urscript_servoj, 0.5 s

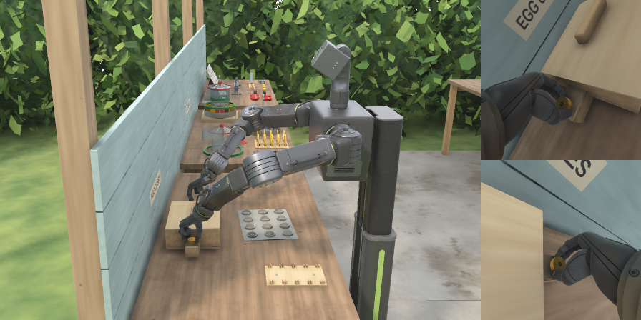R joints 80 40 -111 96 39 -71 108, 564 -215 62, -1 0 -100, 85 -53 -1, 22, tips 13 22 104, 20 56 105, 6 58 105, -8 33 52, -17 33 47. L joints 90 35 -125 94 50 -28 59, 560 119 62, -2 1 -100, -87 50 2, 22, tips 14 -23 104, 21 -56 105, 6 -58 105, -8 -33 51, -18 -33 47. Torso joints 786. Base. Camera 437 1704 882, -3 -95 -32, -100 3 0
servoj([1.3983, 0.6942, -1.9309, 1.6713, 0.6885, -1.2352, 1.8830]) # right
rq_move(185) # right
set_thumb([0.013, 0.022, 0.104]) # right
set_index([0.020, 0.056, 0.105]) # right
set_middle([0.006, 0.058, 0.105]) # right
set_ring([-0.008, 0.033, 0.052]) # right
set_little([-0.017, 0.033, 0.047]) # right
servoj([1.5726, 0.6080, -2.1826, 1.6320, 0.8675, -0.4919, 1.0292]) # left
rq_move(187) # left
set_thumb([0.014, -0.023, 0.104]) # left
set_index([0.021, -0.056, 0.105]) # left
set_middle([0.006, -0.058, 0.105]) # left
set_ring([-0.008, -0.033, 0.051]) # left
set_little([-0.018, -0.033, 0.047]) # left
set_torso([0.786])
set_base([0.000, 0.000, 0.0000])

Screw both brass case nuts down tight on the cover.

servoj([1.5041, 0.8110, -2.0851, 1.7155, 0.6485, -0.7662, 1.4394]) # right
rq_move(168) # right
set_thumb([0.013, 0.021, 0.104]) # right
set_index([0.020, 0.060, 0.105]) # right
set_middle([0.005, 0.061, 0.105]) # right
set_ring([-0.008, 0.033, 0.054]) # right
set_little([-0.018, 0.033, 0.048]) # right
servoj([1.3838, 0.5872, -1.9170, 1.6853, 0.6280, -1.0405, 1.5829]) # left
rq_move(171) # left
set_thumb([0.014, -0.020, 0.104]) # left
set_index([0.020, -0.059, 0.105]) # left
set_middle([0.005, -0.060, 0.105]) # left
set_ring([-0.008, -0.034, 0.052]) # left
set_torso([0.787])
set_base([0.000, 0.000, 0.0001])
